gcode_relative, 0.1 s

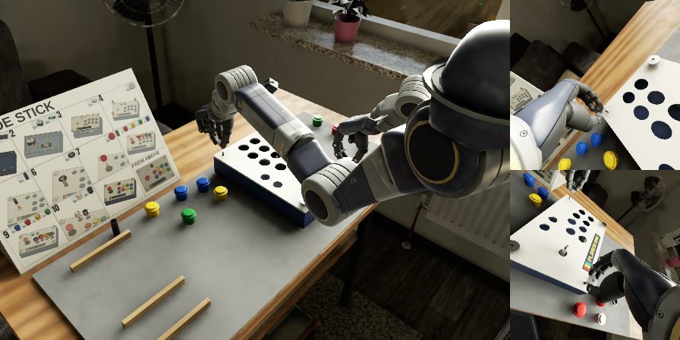R 357 -131 103, 0 0 -100, 100 -9 0, 15, tips 15 32 124, 24 62 125, 6 62 125, -10 43 56, -22 42 51. L 620 40 110, -1 0 -100, -96 28 1, 12, tips 14 -35 123, 24 -66 126, 5 -59 124, -10 -43 56, -22 -41 51. Base. Camera -35 630 715, 53 -58 -62, -73 -68 2

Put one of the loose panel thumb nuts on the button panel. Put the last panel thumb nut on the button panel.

T1 G91 G1 X0.0 Y0.0 Z0.0 A0.0 B0.0 C0.0 S0.1
T2 G91 G1 X0.1 Y0.0 Z-2.3 A0.0 B0.0 C0.0 S0.0
